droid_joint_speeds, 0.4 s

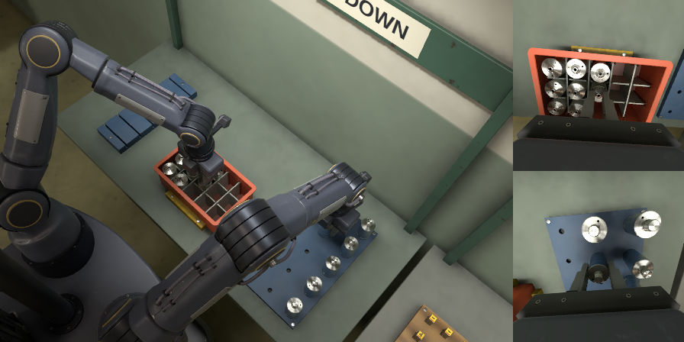R joints -3 41 -15 80 -11 57 -3, 546 -292 64, 0 1 -100, 0 -100 -1, 35. L joints -8 42 32 100 -42 64 62, 417 9 97, 0 0 -100, 0 -100 0, 13. Torso joints 511. Base. Camera 79 -458 1138, 37 32 -87, 69 -72 3

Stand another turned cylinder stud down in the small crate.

[0.28, -0.22, 0.26, -0.26, 0.43, 0.51, -0.33, 1.00, 0.42, -0.24, 0.28, 0.09, 0.37, -0.29, -0.38, 0.80, 0.000, 0.000, 0.000, 0.000]
